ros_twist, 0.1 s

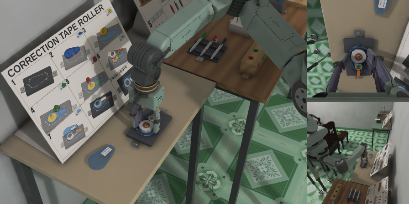R 603 250 818, 0 0 -100, 99 13 0, 49. Camera 61 898 1755, 44 -55 -71, -78 -62 -1

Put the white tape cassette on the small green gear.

twist: {linear: {x: 0.000, y: 0.000, z: 0.035}, angular: {x: 0.00, y: 0.00, z: 0.00}}
gripper: {position: 0.049}
